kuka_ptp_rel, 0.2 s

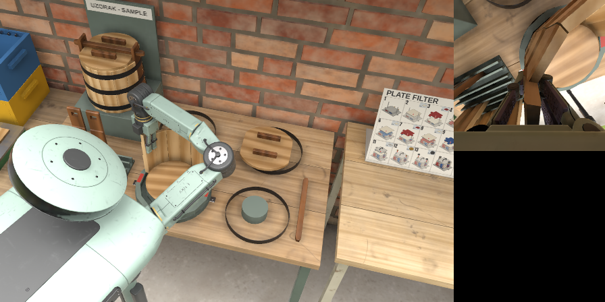R joints 22 107 -78 108 -70 96 93, 599 257 178, 0 -1 -100, -9 -100 1, 14. Torso joints 618. Base. Camera -174 -586 1423, 56 36 -75, 57 -82 3

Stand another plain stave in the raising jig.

PTP_REL {A1 0.22, A2 -0.95, A3 -1.37, A4 1.11, A5 -1.25, A6 -1.26, A7 0.33}
GRIP(0.0)
